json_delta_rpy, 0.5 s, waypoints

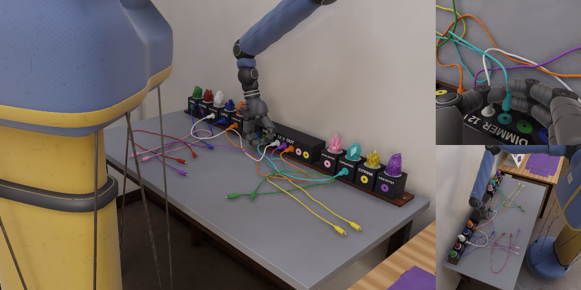R 681 -303 40, -20 -31 -93, 40 84 -37, 2, tips 0 -14 158, 15 7 161, -15 13 161. Base. Camera -837 -649 723, 86 30 -41, 34 -94 2

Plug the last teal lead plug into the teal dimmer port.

{"arm": {"position": {"x": 21.9, "y": -11.5, "z": 0.9}, "rotation": {"roll": 0.7, "pitch": 1.1, "yaw": 0.4}, "grip": 0.00, "thumb": {"thumb_x": 0.0, "thumb_y": 16.3, "thumb_z": -10.3}, "index": {"index_x": 0.0, "index_y": -15.0, "index_z": -9.2}, "middle": {"middle_x": 0.0, "middle_y": -15.6, "middle_z": -9.1}}}
